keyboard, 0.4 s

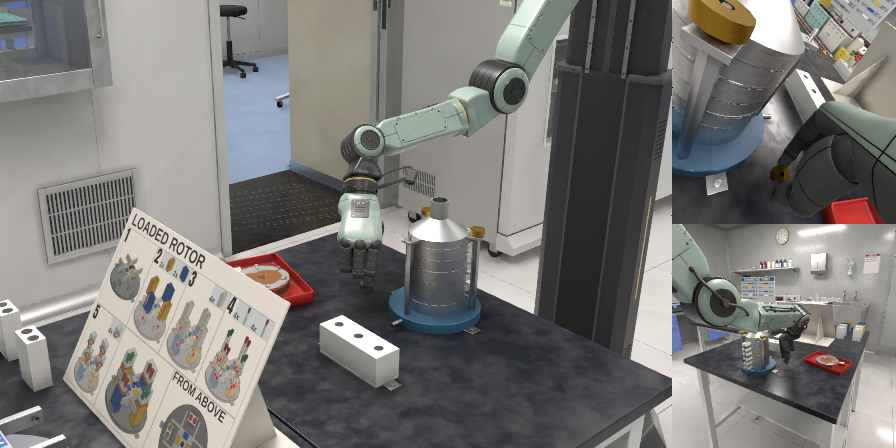R 60 705 1428, 0 100 0, -8 0 -100, 8, tips 19 37 148, 21 76 149, 8 53 84, -13 49 75. Base. Camera 749, 0 38 92, 100 0 0

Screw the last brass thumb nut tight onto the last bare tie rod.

> d6 r78 s8 q11 x8 middle 0 0 -4 ring 0 1 -3
